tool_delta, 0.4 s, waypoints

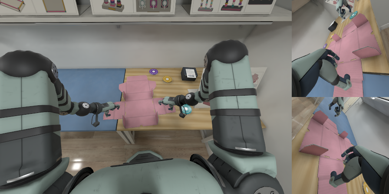R 128 583 321, -11 99 4, -86 -12 49, 35, tips 13 7 94, 12 73 95, 5 37 62, -8 34 56. L -209 584 283, 9 99 5, -74 10 -67, 34, tips 13 -7 94, 13 -72 95, 5 -37 62, -8 -34 55. Base. Head -6 55. Camera 675, 0 82 57, 100 0 0

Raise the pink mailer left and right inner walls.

R464481500497498532511t500492507i501506507m500500500r500500499 L465519500503498467512t500508508i500492508m500500500r500501500 B500500500
